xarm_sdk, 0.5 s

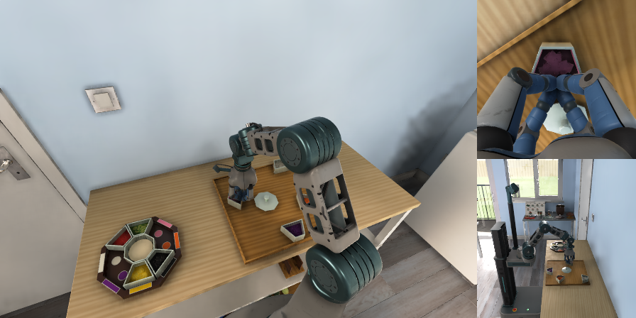R 542 -69 50, 0 0 -100, 28 -96 0, 3, tips 0 -11 155, 11 0 156, 0 11 156, -11 0 156. Base. Camera 20 134 723, 71 -26 -65, -34 -94 0
arm.set_servo_cartesian([541.6, -69.1, 49.6, 180.0, 0.2, 16.3])
arm.set_gripper_position(14)
arm.move_thumb(0.0, -10.8, 154.9)
arm.move_index(10.6, 0.0, 156.1)
arm.move_middle(0.0, 10.7, 155.5)
arm.move_ring(-10.5, 0.0, 155.7)
base.move(0.0, 0.0, 0.0)

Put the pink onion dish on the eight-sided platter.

arm.set_servo_cartesian([540.9, -36.6, 108.1, 180.0, 0.1, 24.2])
arm.set_gripper_position(0)
arm.move_thumb(0.0, 14.4, 136.4)
arm.move_index(-29.3, 0.0, 121.1)
arm.move_middle(0.0, -27.8, 121.7)
arm.move_ring(28.5, 0.0, 121.4)
